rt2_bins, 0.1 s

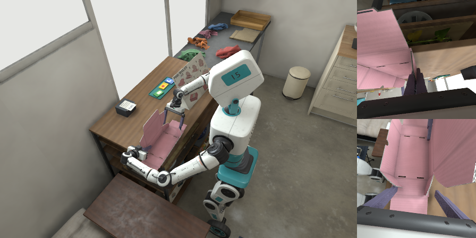R 500 -62 896, 4 42 -91, 99 -10 0, 127. L 553 172 892, -2 -83 -56, 100 -3 0, 2. Base. Camera -132 949 2232, 34 -60 -73, -89 -45 -4

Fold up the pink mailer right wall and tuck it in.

0 124 131 128 127 126 130 82 128 128 128 128 128 128 255 128 128 128
